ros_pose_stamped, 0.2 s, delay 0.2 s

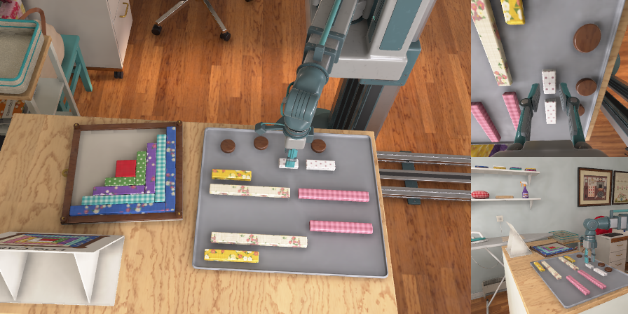R 212 499 51, 0 0 -100, -1 -100 0, 35. Camera 373 1256 1220, -1 -54 -84, -100 -3 3
pose: {position: {x: 0.2124, y: 0.4986, z: 0.0513}, orientation: {x: 1.000, y: -0.005, z: -0.001, w: 0.000}}
gripper: {position: 0.0351}

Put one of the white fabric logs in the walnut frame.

pose: {position: {x: 0.2124, y: 0.4985, z: 0.0301}, orientation: {x: 1.000, y: -0.005, z: -0.001, w: 0.000}}
